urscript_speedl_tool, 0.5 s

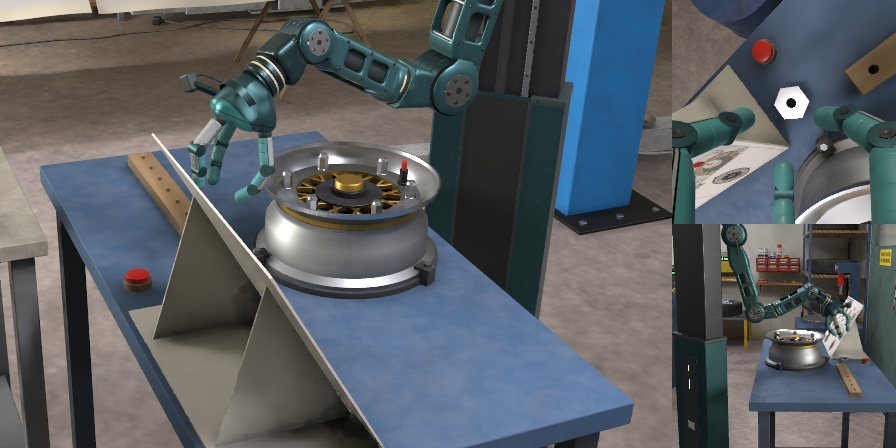R -140 664 1485, -31 93 -19, 66 35 66, 58, tips 0 -37 153, 33 19 153, -32 19 152. Base. Camera 813, 2 44 90, 100 -4 0

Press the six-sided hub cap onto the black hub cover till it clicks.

speedl(in_tool([-0.014, 0.009, 0.165, -0.62, -0.21, -0.23]), a=5)
rq_move(155)
set_thumb([0.000, 0.000, 0.000])
set_index([0.000, 0.000, 0.000])
set_middle([0.000, 0.000, 0.000])
set_base([0.000, 0.000, 0.000])
